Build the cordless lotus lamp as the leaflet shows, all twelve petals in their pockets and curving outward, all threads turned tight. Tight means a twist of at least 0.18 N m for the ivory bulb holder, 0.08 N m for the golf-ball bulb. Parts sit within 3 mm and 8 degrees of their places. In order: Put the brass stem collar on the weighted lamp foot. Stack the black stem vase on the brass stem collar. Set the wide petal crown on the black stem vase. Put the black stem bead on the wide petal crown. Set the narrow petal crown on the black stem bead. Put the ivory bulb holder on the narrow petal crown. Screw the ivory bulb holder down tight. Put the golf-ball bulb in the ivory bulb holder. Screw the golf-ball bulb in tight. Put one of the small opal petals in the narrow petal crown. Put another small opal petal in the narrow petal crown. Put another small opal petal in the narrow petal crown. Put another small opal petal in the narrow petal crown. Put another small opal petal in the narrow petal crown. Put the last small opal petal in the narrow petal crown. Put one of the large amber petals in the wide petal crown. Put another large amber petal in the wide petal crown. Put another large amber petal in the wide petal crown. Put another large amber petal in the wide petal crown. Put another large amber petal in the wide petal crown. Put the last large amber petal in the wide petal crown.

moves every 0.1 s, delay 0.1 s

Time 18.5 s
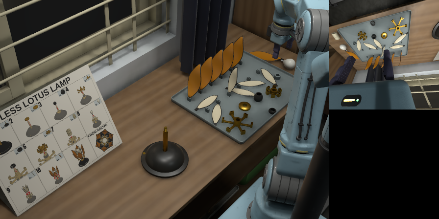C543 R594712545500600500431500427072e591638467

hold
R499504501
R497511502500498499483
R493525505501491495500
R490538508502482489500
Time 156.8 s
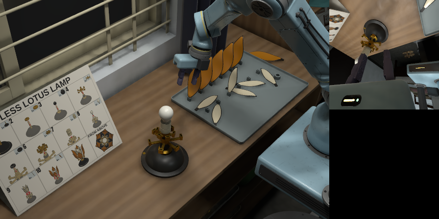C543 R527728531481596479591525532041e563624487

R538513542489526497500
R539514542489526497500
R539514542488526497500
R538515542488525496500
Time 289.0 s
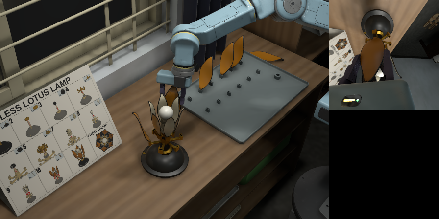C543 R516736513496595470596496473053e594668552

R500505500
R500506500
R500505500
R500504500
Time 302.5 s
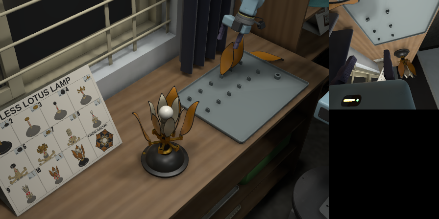C543 R568735593475594476567500426068e639631602

R518519544500494501500
R514519532
R509520522500499501500
R503517510
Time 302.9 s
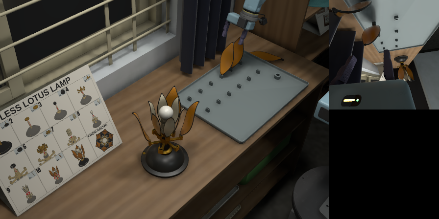C543 R575744610476594474572500431068e646639617

R501513503500500500500
R500506500
hold
hold
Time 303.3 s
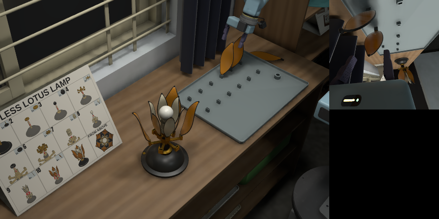C543 R576748612475593474573500431068e646643620

R500500499
hold
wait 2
R498506499
R496512497500500499500
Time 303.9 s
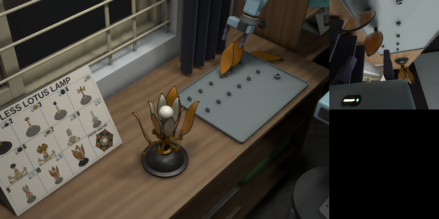C543 R576748612475593474573500431068e646643620

R495519494
R494522493500501499500
R495521495
R495515496
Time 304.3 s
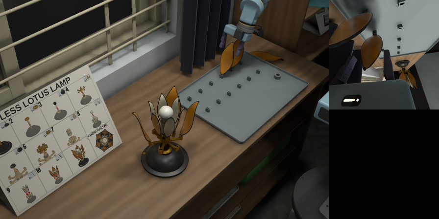C543 R573757610477594474572499431068e640648620

R498510497
R498507498500500500493
hold
R499501501500500500460
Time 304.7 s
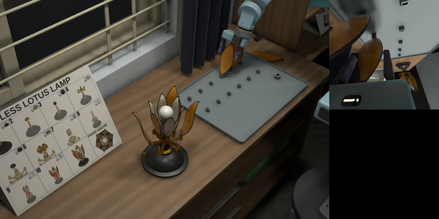C543 R572761608477594474572499431062e637651620

R499500501500500500460
R499500501500500500460
R499500500500500500490
R499500500500500500490
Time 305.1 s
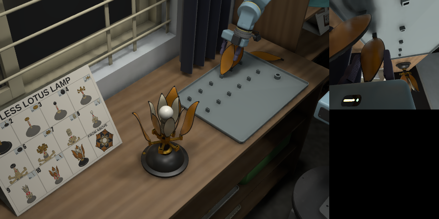C543 R572761609477594474572499431054e637652620

R499500500500500500490
hold
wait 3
R500496500
R500492500
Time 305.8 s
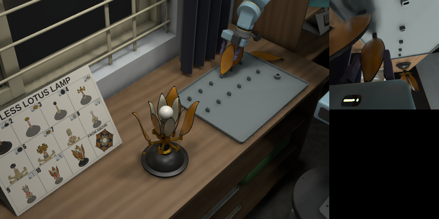C543 R572761609477594474572498431053e637652620

R500488500
R500486500
R500487500
R500491500
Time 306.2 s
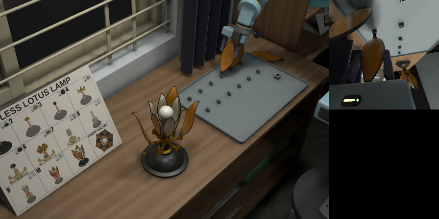C543 R572756609477594474572499431053e639648619

R500495500
hold
hold
hold
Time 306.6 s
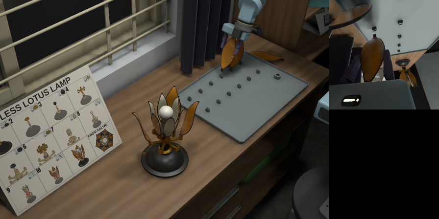C543 R572754609477594474572499431053e640647619

B500503500
B500509500
R499500500 B500517500
B500527500
B500536500
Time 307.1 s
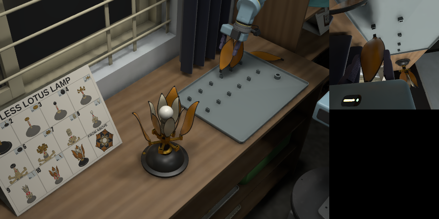C543 R569754606477594474572499431053e637647616

B501543500
B501549500
B500555500
B501559500
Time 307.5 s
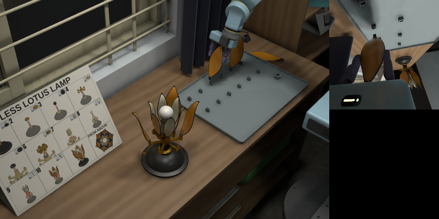C543 R557754593477594474572499431053e624647602

R500500500 B501562500
B500564499
B501566499
B501564500
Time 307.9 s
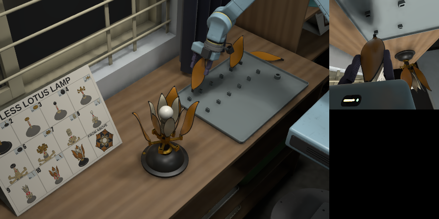C543 R538754573477594474572499431053e606647582

B500563500
B501560500
B501556500
B500551500
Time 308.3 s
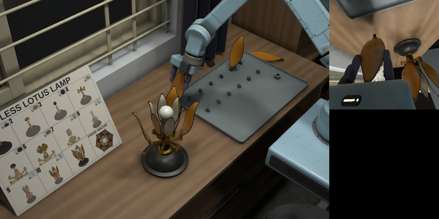C543 R519754552477594474572499431053e587647562

B500544500
B501537500
B501528500
B500520500
